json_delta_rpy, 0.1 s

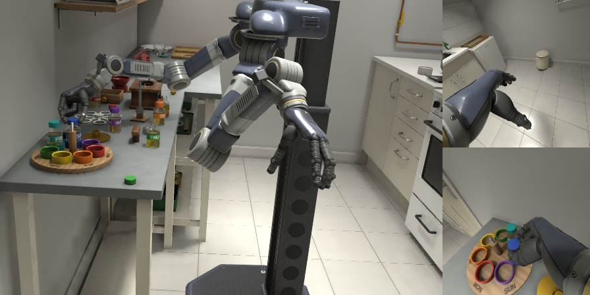R 624 88 103, -11 68 -72, 99 16 0, 16, tips 15 25 124, 15 68 125, 7 44 63, -10 42 56, -22 42 51. L 63 646 185, 24 34 -91, 64 -76 -12, 96, tips 15 12 123, 21 -106 124, 4 -106 125, -13 -107 122, -28 -104 102. Base. Camera 289 1512 546, -8 -94 -34, -100 6 7

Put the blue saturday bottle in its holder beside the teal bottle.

{"right": {"grip": 0.21, "thumb": {"thumb_x": 0.9, "thumb_y": -1.6, "thumb_z": 0.2}, "index": {"index_x": 0.1, "index_y": 2.2, "index_z": 0.0}}}
